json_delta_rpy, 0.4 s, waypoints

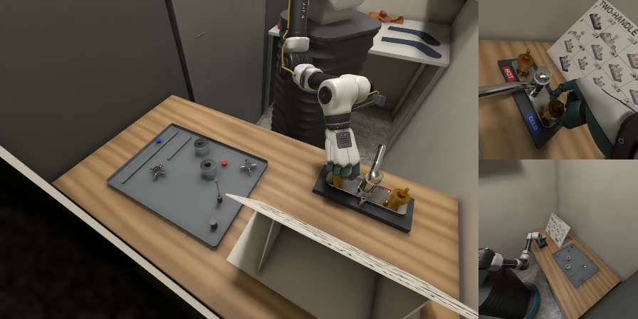R 553 -316 79, 4 11 -99, 95 -32 0, 13, tips -1 26 125, 32 65 126, 6 44 70, -10 40 63, -22 40 57. Base. Camera 805 -705 589, -61 20 -76, 36 93 -4

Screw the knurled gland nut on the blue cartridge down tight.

{"arm": {"position": {"x": 0.3, "y": -0.1, "z": 0.5}, "rotation": {"roll": -0.1, "pitch": -0.1, "yaw": -0.5}, "grip": 0.06, "thumb": {"thumb_x": 17.0, "thumb_y": 7.3, "thumb_z": -1.9}, "index": {"index_x": -12.5, "index_y": -8.3, "index_z": -2.9}, "middle": {"middle_x": 0.0, "middle_y": 0.0, "middle_z": -1.2}, "ring": {"ring_x": -0.1, "ring_y": 0.5, "ring_z": -0.3}, "little": {"little_x": 0.2, "little_y": 0.0, "little_z": 0.1}}, "base": {"forward": 0.0, "left": 0.3, "turn_left": 0.0}}
